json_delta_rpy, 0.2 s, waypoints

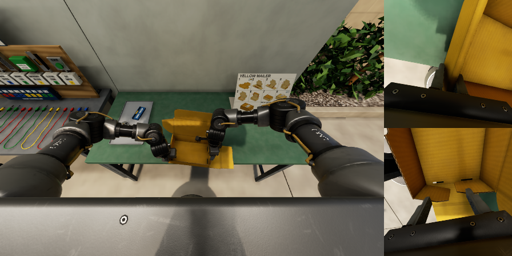R 433 -114 91, -1 0 -100, 100 3 -1, 76. L 415 137 60, 18 -5 -98, 0 -100 5, 17. Base. Head 0 56. Camera 121 0 811, 56 0 -83, 0 -100 0

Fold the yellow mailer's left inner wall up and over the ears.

{"right": {"position": {"x": 0.1, "y": 4.0, "z": -0.1}, "rotation": {"roll": 0.1, "pitch": 0.0, "yaw": -0.1}}, "left": {"position": {"x": -11.9, "y": 3.6, "z": -15.1}, "rotation": {"roll": 2.0, "pitch": 0.0, "yaw": -0.5}, "grip": 0.08}}
